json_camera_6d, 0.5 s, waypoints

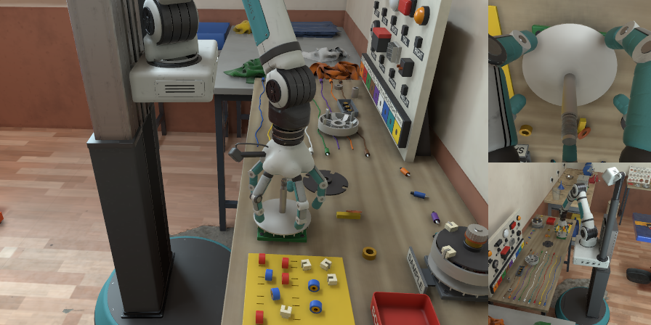R 82 84 850, 1 86 51, 79 -32 53, 113, tips 0 -64 147, 64 -21 146, 38 53 147, -38 52 147, -62 -20 146. Base. Camera 565, 0 -86 -51
{"arm": {"position": [0.082, 0.084, 0.850], "rotation": [-0.614, -0.398, 0.681, 0.789, -0.317, 0.526], "gripper": 0.113, "thumb": [0.000, -0.064, 0.147], "index": [0.064, -0.021, 0.146], "middle": [0.038, 0.053, 0.147], "ring": [-0.038, 0.052, 0.147], "little": [-0.062, -0.020, 0.146]}, "base": [0.000, 0.000, 0.000]}

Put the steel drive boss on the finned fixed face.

{"arm": {"position": [0.110, -0.024, 0.863], "rotation": [-0.639, -0.370, 0.674, 0.768, -0.346, 0.538], "gripper": 0.079, "thumb": [0.000, -0.053, 0.147], "index": [0.043, -0.014, 0.146], "middle": [0.025, 0.035, 0.147], "ring": [-0.025, 0.034, 0.147], "little": [-0.041, -0.013, 0.146]}, "base": [0.000, 0.000, 0.000]}
